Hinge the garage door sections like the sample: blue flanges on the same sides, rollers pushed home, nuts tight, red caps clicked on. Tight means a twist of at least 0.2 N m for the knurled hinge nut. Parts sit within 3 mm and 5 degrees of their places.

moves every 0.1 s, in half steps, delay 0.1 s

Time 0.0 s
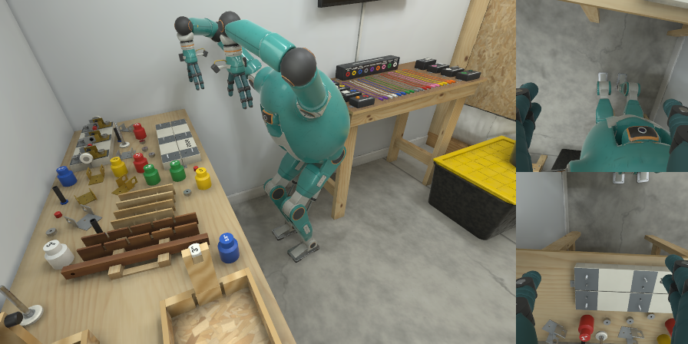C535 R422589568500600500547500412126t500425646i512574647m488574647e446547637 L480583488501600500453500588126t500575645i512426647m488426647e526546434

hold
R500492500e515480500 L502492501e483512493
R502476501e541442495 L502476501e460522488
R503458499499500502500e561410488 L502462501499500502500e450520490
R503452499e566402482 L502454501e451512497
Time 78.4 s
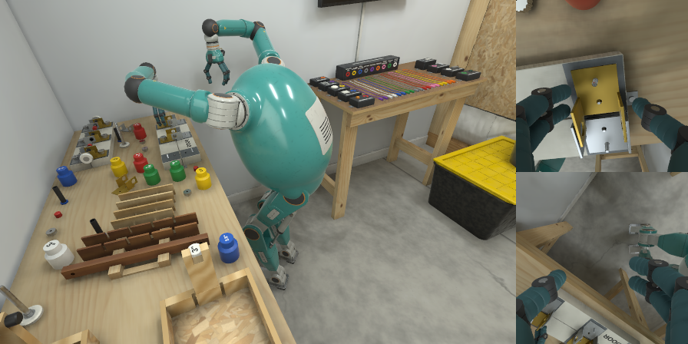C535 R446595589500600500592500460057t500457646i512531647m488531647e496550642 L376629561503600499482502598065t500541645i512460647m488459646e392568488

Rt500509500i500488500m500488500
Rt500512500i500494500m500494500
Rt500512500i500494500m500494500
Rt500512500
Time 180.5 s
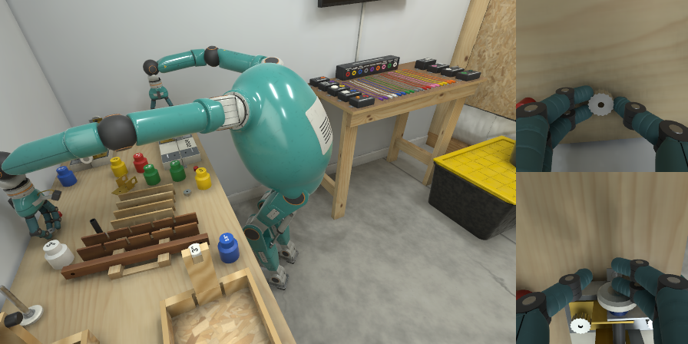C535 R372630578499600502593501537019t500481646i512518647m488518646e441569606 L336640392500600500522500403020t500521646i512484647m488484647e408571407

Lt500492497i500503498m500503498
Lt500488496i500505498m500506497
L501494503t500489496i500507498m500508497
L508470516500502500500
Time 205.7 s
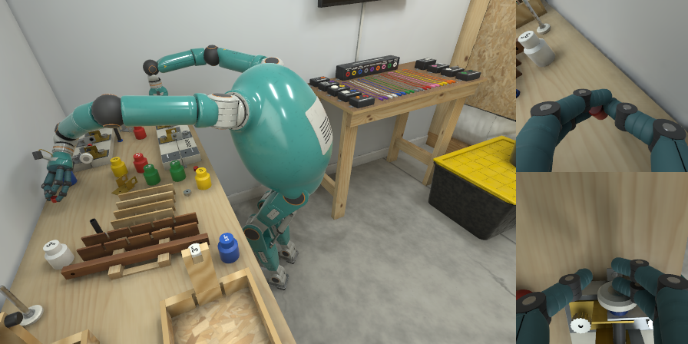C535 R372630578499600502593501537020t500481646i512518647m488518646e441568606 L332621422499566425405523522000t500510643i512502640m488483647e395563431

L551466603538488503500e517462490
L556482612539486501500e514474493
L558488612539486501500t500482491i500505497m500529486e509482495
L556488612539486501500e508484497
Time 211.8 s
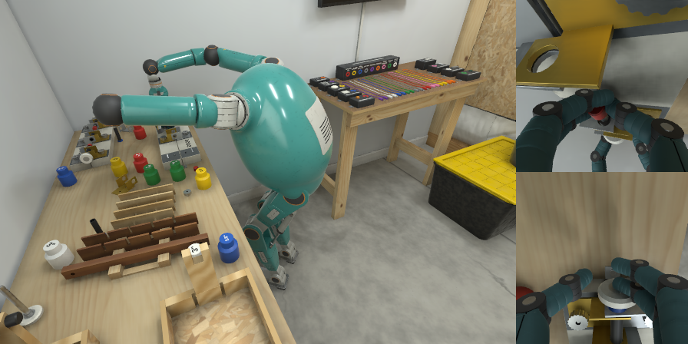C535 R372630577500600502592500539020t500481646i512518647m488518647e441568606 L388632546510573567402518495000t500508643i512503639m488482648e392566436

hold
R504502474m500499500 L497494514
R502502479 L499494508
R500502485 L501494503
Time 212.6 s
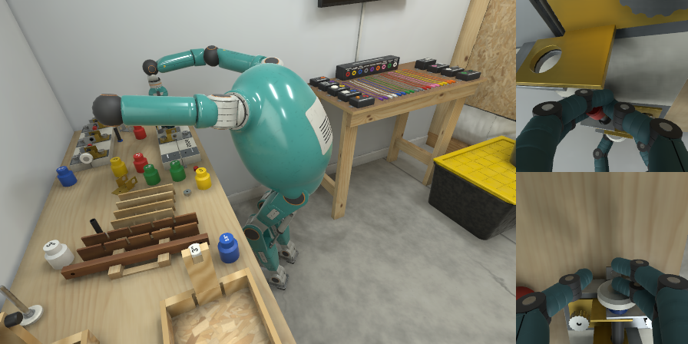C535 R372630577500600501592500539019t500481646i512518647m488518647e441569605 L388631546509572568402517495000t500507643i512503640m488482648e392566435

R497500501 L501498498
R494500510 L502498496
R495500511 Li500504499m500528488
R498500506m500501500
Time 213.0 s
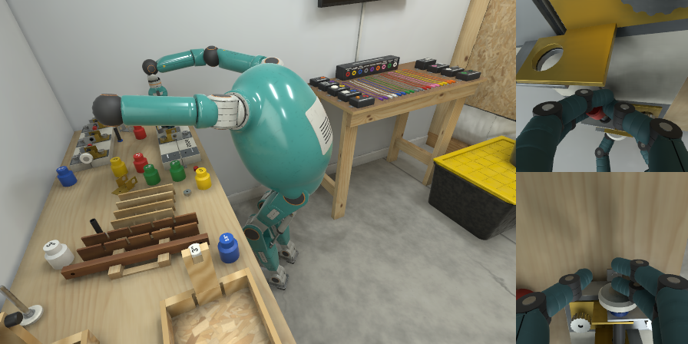C535 R371630579500600500592500539019t500481646i512518647m488517647e441569605 L388631546509572569402517495000t500507643i512503640m488482648e392566435

Rm500501500
hold
Lt500483491i500503499m500527489
L500502496i500502499m500526489
L497502497t500484491
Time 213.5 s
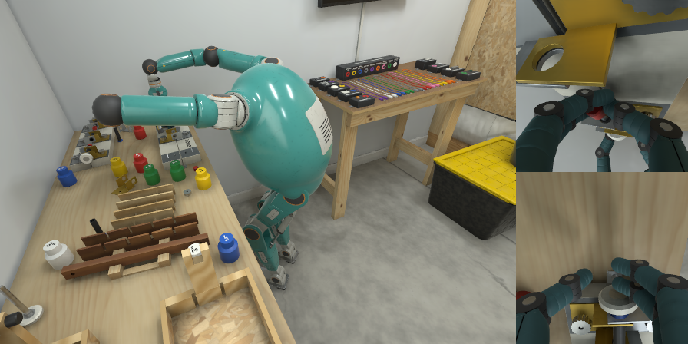C535 R371630579500600500592500539020t500481646i512518647m488518647e440569605 L388631546509572569402517495000t500508643i512504640m488482649e392566435

Lt500485492i500501500m500524490
Lt500486493i500500501
Li500499501m500523491
Lt500487493
Lt500487494m500522492
Lt500488494i500498501m500521492
R499500502t500498500i500502500m500502500 Lt500494497i500499500m500511496
R498500506 Lt500500499i500501500m500501500
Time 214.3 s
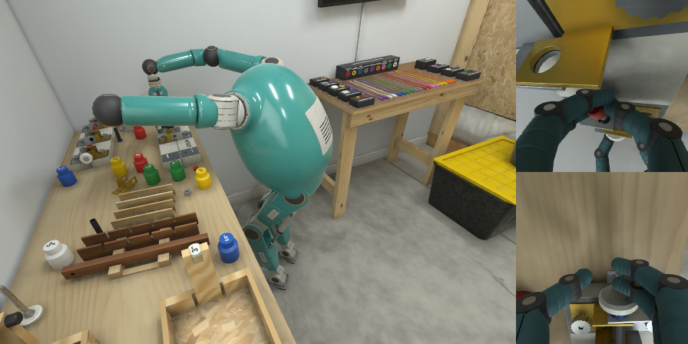C535 R371630579500600500592500539020t500481646i512518647m488518647e440569605 L388631546509572568402517495000t500508644i512503641m488482649e392566435

R499484508 Lt500501500i500499500m500499500
R501456509 Lt500503500i500497501m500497500
R507436525500496500500 L501498498t500503500i500495501m500497499
R515434552500492500500 Lt500509500i500485503m500494498
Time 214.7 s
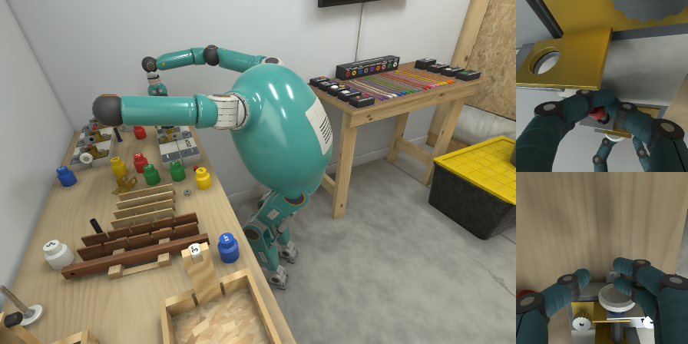C535 R371624581500600500592500539023t500479646i512520647m488520647e442565606 L388631546509572568402517495002t500511644i512503640m488479649e392566435

R517450554500492500500 L501494503t500518501i500473505m500488498
R509476530 L501488503t500519502i500471505
R508484523500496500500 L501468498i500475503
R513470547500492500500 L500440494t500508501i500486502
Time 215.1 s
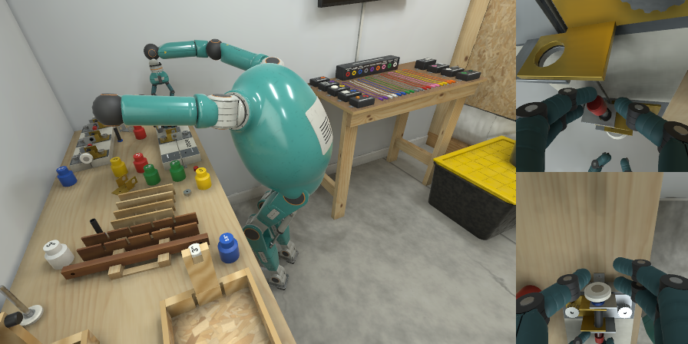C535 R373615590500600500590500543024t500479646i512520647m488520647e445562610 L388629546509572568402517495037t500528645i512478645m488469647e393565434

R515468552500492500500 L503434493496508509500m500500499
R509484530 L508454492489526526500
L508476490485542537500e503474514
L505486489481548540500
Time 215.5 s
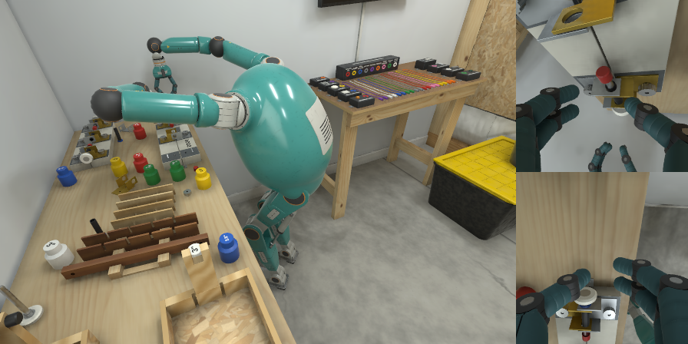C535 R376610598500600500588500547024t500479646i512520647m488520647e448560614 L389618543508578562401501512048t500533646i512468647m488468646e395559434

L505490489481550540500
L507492488482552538500
L509494489482552534500
R500500500 L509496489480554533500
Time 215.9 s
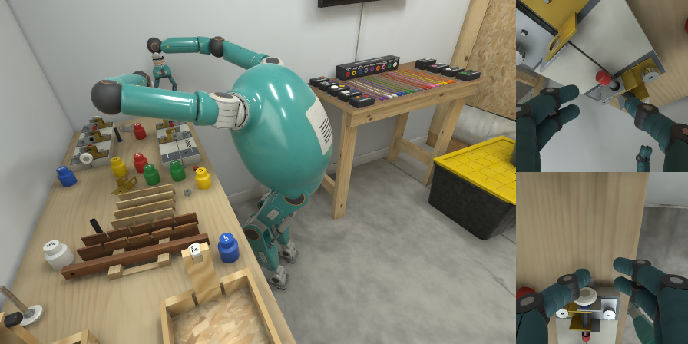C535 R376610598500600500588500547024t500479646i512520647m488520647e448560614 L391616540506587548416479549048t500533646i512468647m488468646e394556438

L507498488479556530500
L506496490480558528500
L506498490481558525500e497488529
L507500488480558522500e498488527
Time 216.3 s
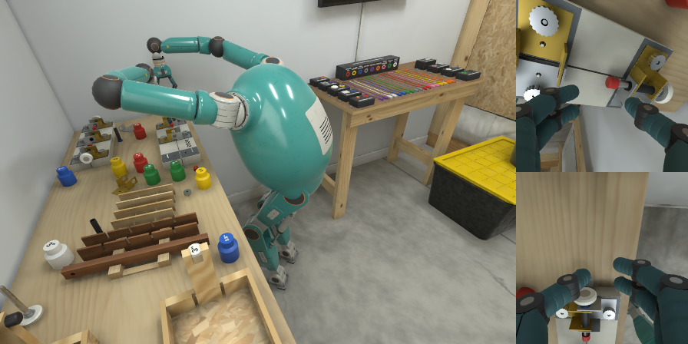C535 R376610598500600500588500547024t500479646i512520647m488520647e448560614 L392616538504594535445473579048t500533646i512468647m488468646e393554444

L510500487479560519500e498488532
L509500489479560519500
L507500488481560516500
L507502488479562513500
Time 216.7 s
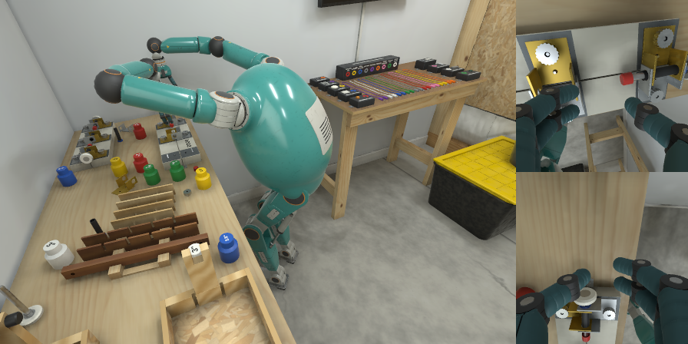C535 R376610598500600500588500547024t500479646i512520647m488520647e448560614 L394616534502599517495483598048t500533646i512468647m488468646e393553450

L509502489477562510500
L509502489477562508500
L506502492483548504500
L502502496491524501500
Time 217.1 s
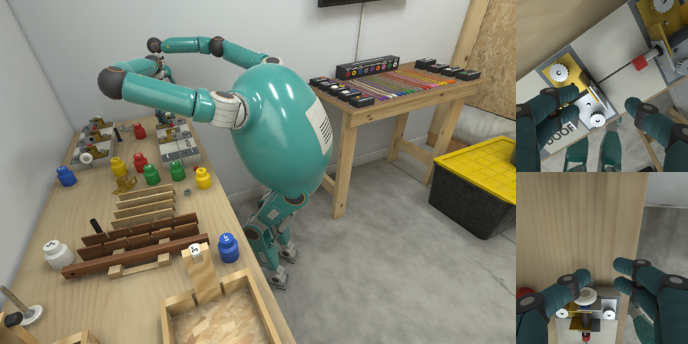C535 R376610598500600500588500547024t500479646i512520647m488520647e448560614 L395616532500600502535498594048t500533646i512468647m488468646e392553456

L501500498
hold
hold
B500500503
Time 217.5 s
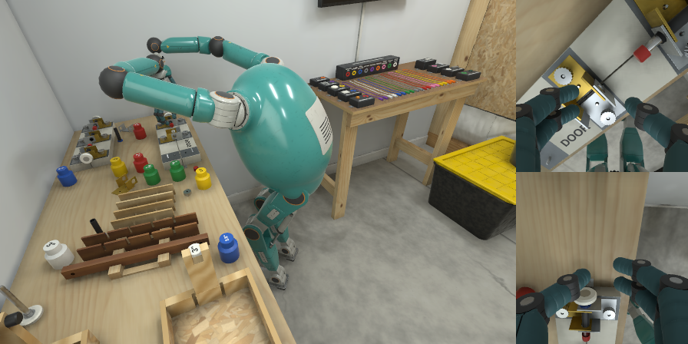C535 R376610598500600500588500547024t500479646i512520647m488520647e448560614 L395616531500600500540500592048t500533646i512468647m488468646e392553456

B500499510
B500497521
B500495533
B499494544
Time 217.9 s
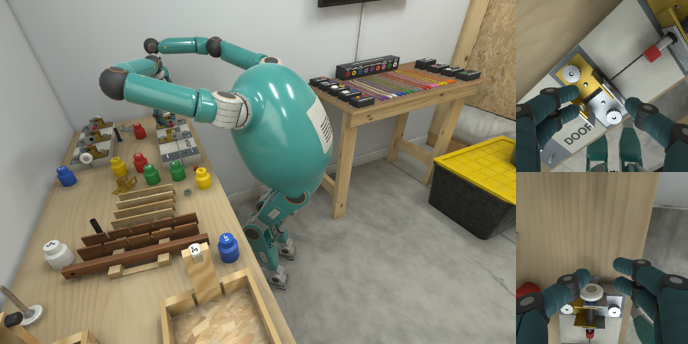C535 R370610589500600500585500553024t500479646i512520647m488520647e442560611 L394616524500600500533500594048t500533646i512468647m488468646e395553451

B499493553
B500492562
B500491568
B500490572
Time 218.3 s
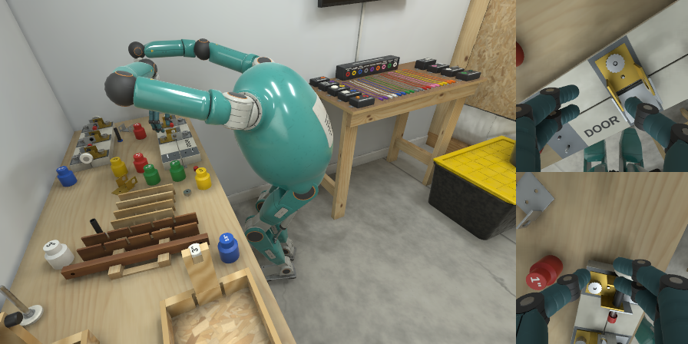C535 R360610568500600500575500566024t500479646i512520647m488520647e426560601 L395616508500600500517500599048t500533646i512468647m488468646e409553435

B500490576
B500490578
B500490579
B499489578
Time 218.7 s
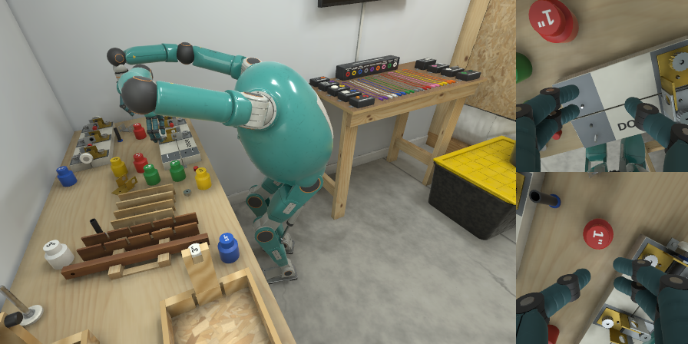C535 R351610536500600500558500582024t500479646i512520647m488520647e409560583 L399616486500600500494500600048t500533646i512468647m488468646e430553418

B499490574
B500491569
B500492561
B500493553
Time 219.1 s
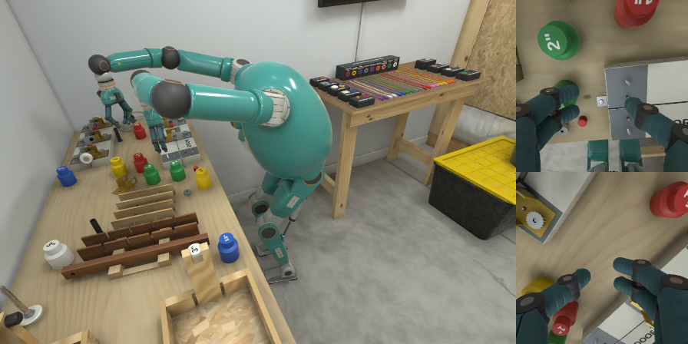C535 R351610507500600501539500592024t500479646i512520647m488520647e397560565 L408616467500600500473500596048t500533646i512468647m488468646e452553407

B500494545
B500495534
B499497523
B500499511
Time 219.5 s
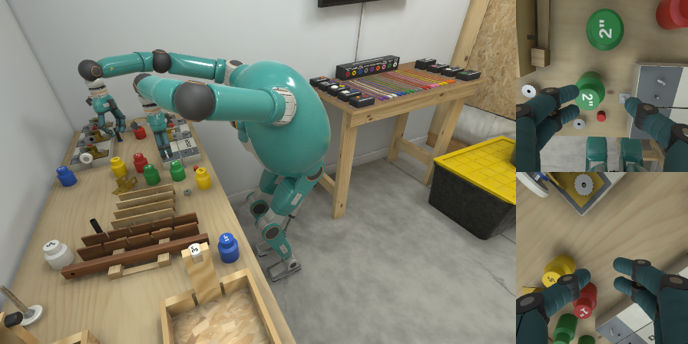C535 R352610491500600500529500596024t500479646i512520647m488520647e392560554 L413616459500600500463500593048t500533646i512468647m488468646e464553404

hold
hold
hold
hold
